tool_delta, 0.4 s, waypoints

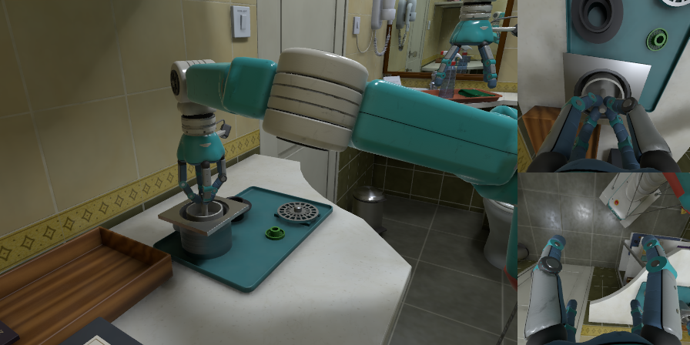R 471 112 849, 0 100 0, -94 0 -33, 126, tips 0 -73 123, 72 0 123, 0 72 123, -72 0 123. L -110 287 617, -1 100 0, 94 0 33, 7, tips 0 9 123, 11 0 123, 0 -12 123, -10 0 123. Base. Camera 400, -1 36 93, 100 2 0

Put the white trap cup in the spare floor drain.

R500500500 L499500537500500500493t500493496i490500494m500511494r509500495 B500500500
